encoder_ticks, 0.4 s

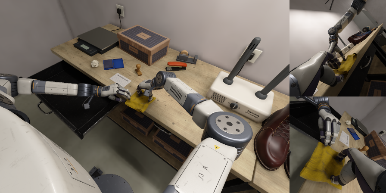R joints 85 11 -103 71 110 -42 -34, 568 99 915, 0 0 -100, 11 99 0, 56, tips 15 11 124, 23 82 125, 6 83 125, -10 40 64, -21 39 58. L joints 15 66 -49 112 19 16 35, 487 171 917, 47 -57 -67, -43 52 -74, 31, tips 15 -24 124, 24 -70 125, 6 -70 125, -10 -40 66, -21 -39 60. Torso joints 724. Base. Camera 166 -186 1510, 52 37 -77, 61 -79 3
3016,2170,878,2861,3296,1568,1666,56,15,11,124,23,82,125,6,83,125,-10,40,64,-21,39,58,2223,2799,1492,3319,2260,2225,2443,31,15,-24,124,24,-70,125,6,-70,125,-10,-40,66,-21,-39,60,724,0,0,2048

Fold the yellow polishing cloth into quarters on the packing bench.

3012,2169,878,2859,3297,1568,1664,44,15,18,124,23,76,125,6,77,124,-10,40,61,-21,39,55,2229,2770,1484,3314,2251,2206,2434,31,15,-24,124,24,-70,125,6,-70,125,-10,-41,65,-21,-39,60,724,0,0,2048
